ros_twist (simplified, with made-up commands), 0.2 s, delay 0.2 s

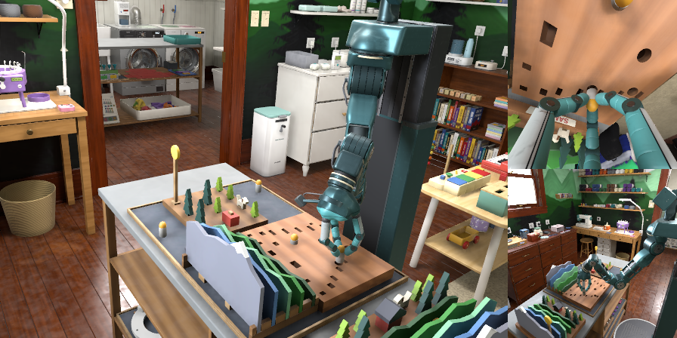R 435 297 80, -10 17 -98, -99 -2 10, 13, tips 0 -15 151, 12 7 152, -13 7 152. Base. Camera 1149 875 645, -56 -74 -39, -81 58 6

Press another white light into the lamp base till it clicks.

twist: {linear: {x: -0.001, y: -0.004, z: -0.021}, angular: {x: 0.00, y: 0.00, z: 0.00}}
gripper: {position: 0.026}
thumb: {thumb_x: 0.000, thumb_y: 0.000, thumb_z: 0.000}
index: {index_x: 0.000, index_y: 0.000, index_z: 0.000}
middle: {middle_x: 0.000, middle_y: 0.000, middle_z: 0.000}
cmd_vel: {linear: {x: 0.000, y: 0.000}, angular: {z: 0.00}}
